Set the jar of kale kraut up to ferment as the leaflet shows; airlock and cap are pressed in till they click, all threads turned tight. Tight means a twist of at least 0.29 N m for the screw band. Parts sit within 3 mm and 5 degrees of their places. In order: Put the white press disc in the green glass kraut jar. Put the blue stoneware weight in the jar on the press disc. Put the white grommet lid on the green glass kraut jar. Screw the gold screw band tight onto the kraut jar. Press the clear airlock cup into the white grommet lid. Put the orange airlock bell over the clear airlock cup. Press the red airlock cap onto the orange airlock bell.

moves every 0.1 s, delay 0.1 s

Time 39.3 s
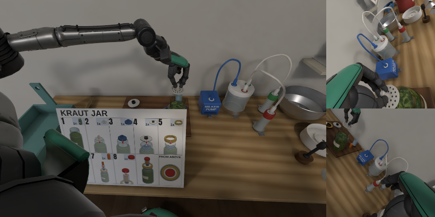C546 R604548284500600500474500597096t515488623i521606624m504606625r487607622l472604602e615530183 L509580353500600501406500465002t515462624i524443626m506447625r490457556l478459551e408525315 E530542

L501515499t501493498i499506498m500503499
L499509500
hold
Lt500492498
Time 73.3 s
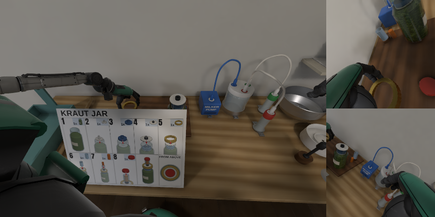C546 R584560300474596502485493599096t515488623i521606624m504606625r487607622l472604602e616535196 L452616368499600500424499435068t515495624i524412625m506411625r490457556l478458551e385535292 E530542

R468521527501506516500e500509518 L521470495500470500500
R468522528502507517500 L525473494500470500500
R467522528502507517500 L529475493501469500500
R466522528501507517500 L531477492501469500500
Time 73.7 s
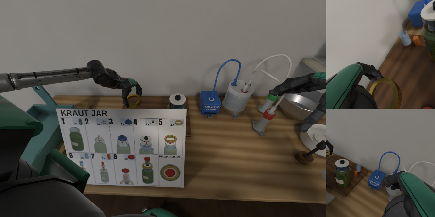C546 R569568311451587507497490599096t515488623i521606624m504606625r487607622l472604602e616540204 L461604365500600499457499410068t516495624i524412625m506411625r490457556l478458551e386535293 E530542

R466522528501507517500 L532478492501469500500
R466522528501508518500 L533480492500469500500e530494537
R466522528502508518500 L534481491499469500500
R466523528502507517500 L534480491500469500500t501467496
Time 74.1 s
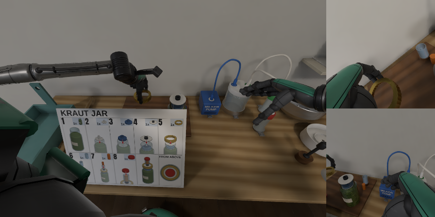C546 R554577323432572513509490599096t515488623i521606624m504606625r487607622l472604602e613549214 L474595362500600501501501400068t516495624i524412625m506411625r490457556l478458551e397533307 E530542

R466524527501507517500e487521525 L534481489499469501500
R466523527501507518500e485521525 L534481489499469501500
R466524527501508518500 L533481489499470501500
R467528526501508517500 L534482489499470500500
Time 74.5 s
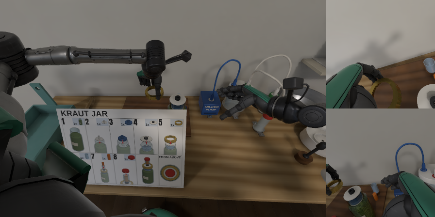C546 R539586335418553521521493598096t515488623i521606624m504606625r487607622l472604602e606558225 L488587358500600501544501410068t515495624i524412625m506411625r490457556l478458551e417530320 E530542

R469530525501508517500 L535483489499469500500e557486518
R473535521501507516500e469540514 L534486489499470500500e558480512
R478538516501506515500e461552504 L533488490499472501500e554479506
R486539510501505510500e458554494 L525500492499480500500e541486502
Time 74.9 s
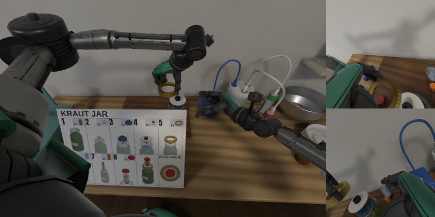C546 R525598345410532530531498595096t515488623i521606624m504606625r487607622l472604602e593575231 L502580353500600501578500438068t515495624i524412625m506411625r490457556l478458551e441523326 E530542

R493535505e463541492 L516512495500489500500e526491500
R496527502e474525494 L507517498e513496500
R497518501e483515497 L502515499e506499500
R499510501e491507499 L500509500e501499500
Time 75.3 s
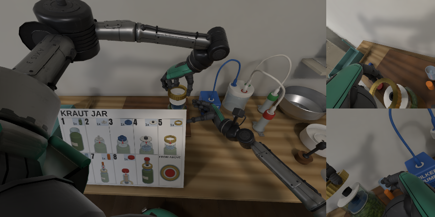C546 R522611347409526533534500594096t515488623i521606624m504606625r487607622l472604602e581588229 L508585352500600500587501450068t515495624i524412625m506411625r490457556l478458551e448521326 E530542

R500504500500500500500e497503500
hold
hold
R500499500
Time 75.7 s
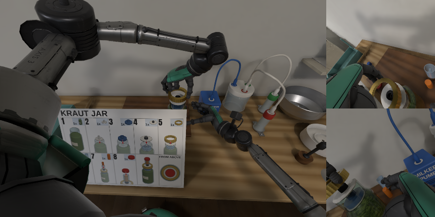C546 R522612347409526533534500594096t515488623i521606624m504606625r487607622l472604602e580589229 L507586352500600500586500450068t515495624i524412625m506411625r490457556l478458551e448521326 E530542

Lt501466495i498517499m501516497
L499501500
L500502501e501496499
L500504502e502494499
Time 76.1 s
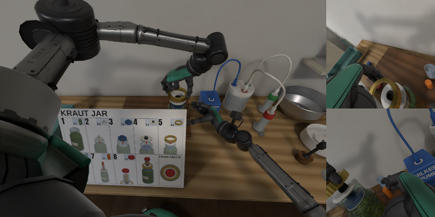C546 R522613347409526533534500594096t515488623i521606624m504606625r487607622l472604602e580589229 L507587352500600500586500450068t515495624i524412625m507411625r490457556l478458551e448521326 E530542

L501504503e503494499
L500505502e503498500
L501504502
L500505502
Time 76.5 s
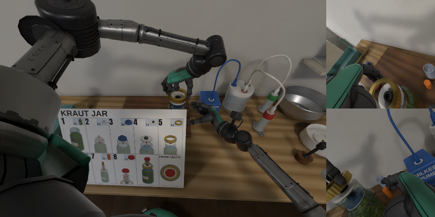C546 R522612347409526533534500594096t515488623i521606624m504606625r487607622l472604602e580588229 L508589353500600500586500450068t514495624i524412625m507411625r490457556l478458551e449519325 E530542

L500505501
L500505501
L500505500
R500500500 L500506500
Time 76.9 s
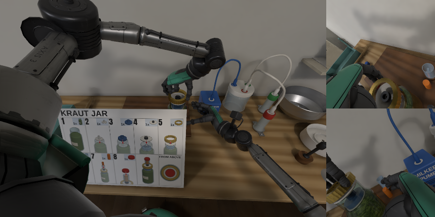C546 R522612347409526533534500594096t515488623i521606624m504606625r487607622l472604602e581588229 L508591353500600500586500450068t514495624i524412625m507411625r490457556l478458551e450520326 E530542

L500506500
L500505500
L500505500
L500505499
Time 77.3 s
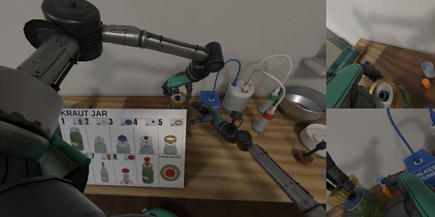C546 R522612347409526533534500594096t515488623i521606624m504606625r487607622l472604602e580588229 L508593353500600500586500450068t515495624i524412625m507411625r490457556l478458551e450521326 E530542

L500505499
hold
L499499500
Lt503466496m500517498
hold
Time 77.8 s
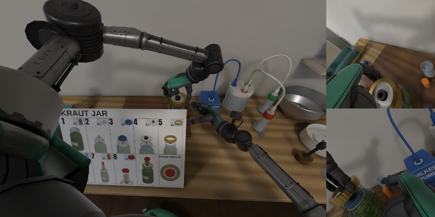C546 R522612347409526533534500594096t515488623i521606624m504606625r487607622l472604602e580588229 L508594353500600500586500450068t515495624i524412625m507411625r490457556l478458551e450522326 E530542

hold
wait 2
R494501501
R487503503
R480505506
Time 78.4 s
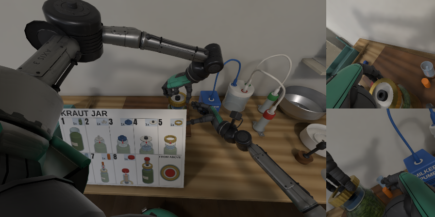C546 R520613348409526533534500594096t515488623i521606624m504606625r487607622l472604602e579589230 L508594353500600500586500450068t515495625i524412625m507411625r490457556l478458551e450522326 E530542

R477506508
R477507508
R479506507
R485504505
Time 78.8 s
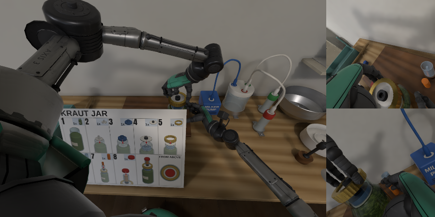C546 R511615351409526533534500594096t515488623i521606624m504606625r487607622l472604602e573590234 L508594353500600500586500450068t515495625i524412625m507411625r490457556l478458551e450522326 E530542

R490503504
hold
hold
hold
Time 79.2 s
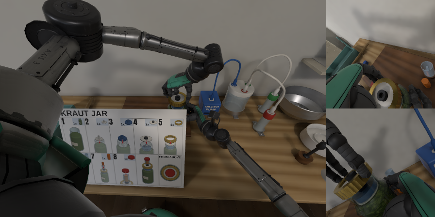C546 R508617352409526533534500594096t515488623i521606624m504606625r487607622l472604602e570590236 L508594353500600500586500450068t515495625i524412625m507411625r490457556l478458551e450522326 E530542

hold
Rt500505501i500495501m500495500r500495500l500497502
hold
Rt500504501i500495501m500495500r500495500l500497502
Rt500506500i500499500m500495500r500495500l500496502 Lt504465495
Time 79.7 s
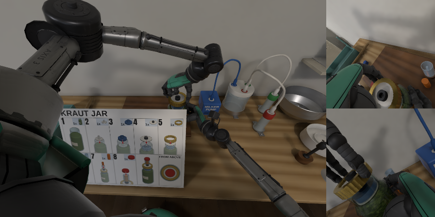C546 R508617352409526533534500594094t515493624i521601625m504602625r488602622l472601604e570590236 L508594353500600500586500450068t515495625i524412625m507411625r490457556l478458551e450522326 E530542

Rt500506500m500495500r500495500
Rt500505500m500495500r500495500l500497501
R499500499t500505500m500501500r500495500
Rt500506500m500501500r500500501
Rt500506500r500501500l500496502
Rt500501500i500498500m500499500r500499500l500498501
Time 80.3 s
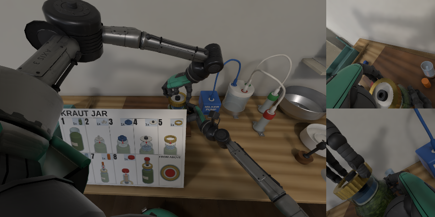C546 R508617352409526533534500594084t515502624i521601625m504601625r487598622l472597606e570590235 L508594353500600500586500450068t516495624i524412625m507411625r490457556l478458551e450522326 E530542

Rt500515500i500489502m500494500r500498500
Rt501530498i499481503m500489501r500495501
Rt502542494i499476503m500486501r500493501
Ri499477502m500487500r500493501
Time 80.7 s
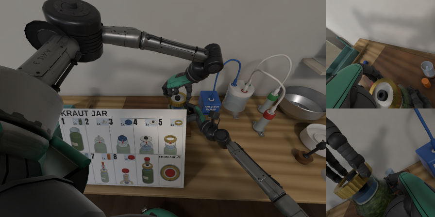C546 R508617352409526533534500594080t515504625i521599626m504599626r487597622l472595607e570590235 L508594353500600500586500450068t516495624i524412625m507411625r490457556l478458551e450522326 E530542

Rt503542492i500476501m500486499l501499501
R499500500
hold
hold
hold
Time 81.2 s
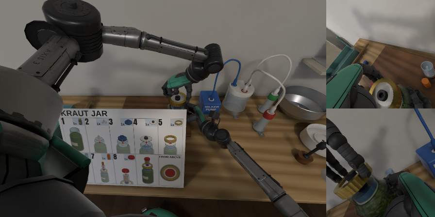C546 R508617352409526533534500594080t515504624i521598625m504599625r487597622l473594607e570590235 L508594353500600500586500450068t516495624i524412625m507411625r490457556l478458551e450522326 E530542

L500500500500521500500t503464494i498518498m500517497
L500500499500544500500
L500500499501554500500e461490496
L500500499501554500500
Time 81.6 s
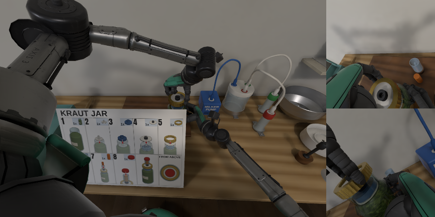C546 R508617352409526533534499594079t515504624i521598625m504599625r487597622l473594607e570590235 L508594353500600500551500414068t516495624i523412625m506411625r490457556l478458551e440520325 E530542

L500500499500554501500t502463494i498519499
L500500499500554501500e452502488
L499500499500554500500
L498501498500554500500e454506482
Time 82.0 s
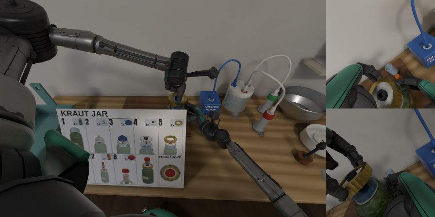C546 R508617352409526533534500594079t515504624i521598625m504599625r487597622l473594607e570590235 L508595353499600500476500403068t516495624i523412625m506411625r490457556l478458551e420520321 E530542

L498501499500550500500
L498501499499546500500t500464494m500518497
L498501499499542500500
L498501499499539499500
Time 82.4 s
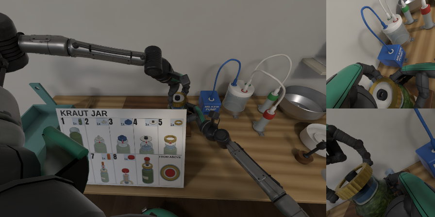C546 R507617352409526533534500594079t515504624i521598625m504599625r487597622l473594607e571590235 L508594352499600501419499441068t516494624i523411625m506411625r490457556l478458551e409522315 E530542

L498501500499536500500
L497501500499536500500e502513502
L498501500499538500500
L498501500498540500500
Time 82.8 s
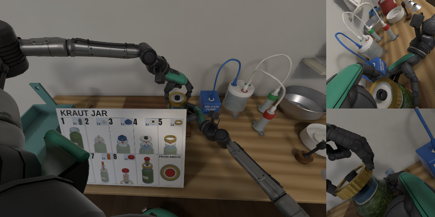C546 R507616352409526533534499594079t516504624i521598625m504599625r487597622l473594607e571590236 L507594352500600502400500491068t516494624i523411625m506411625r490457556l478458551e410526316 E530542

Rt501542492m501486500r501494500 L498501500498545501500
L498502500498551501500
L499502500498554501500e543507518
L499501500498555501500
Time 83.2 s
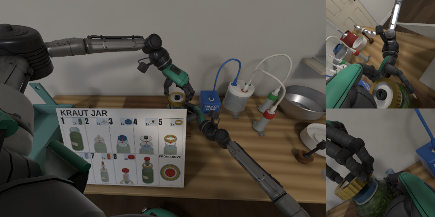C546 R507617352409526533534500594079t516504624i521598625m504598625r488597621l473594607e571590236 L507594353501600501418500558068t515494624i523411625m506410625r490457556l478458551e422530322 E530542

Ri499477501r500493501 L499501500499555502500
L499501500499555502500e555503510
L500501500499555502500
L500501500500553502500
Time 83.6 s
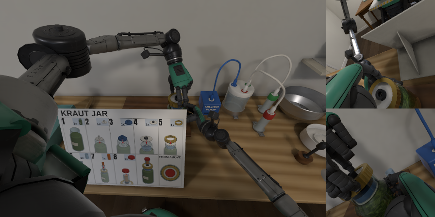C546 R507617352409526533534500594079t516504624i521598625m504598625r488597622l473594607e570590236 L507595353501600501484500599068t514494624i523411625m506410625r490457556l478458551e444532327 E530542

L500500499500537502500
L500500499500516502500
hold
hold
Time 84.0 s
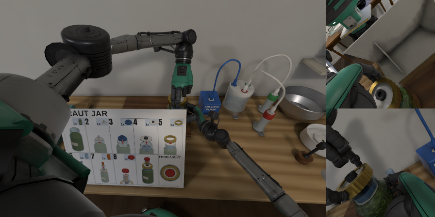C546 R507617352409526533534500594079t516503624i521597625m504598625r488597622l473594607e570590236 L507595353500600500517500599068t514494624i523412625m506411625r490457556l478458551e452533327 E530542

L499500499500500500500t501478499i499512500m501511499
Lt500496500i500502500m500502500
Lt500501500i500499500m500499500
Lt500501500i500498500m500498500
Lt501501500i500498500m500498500
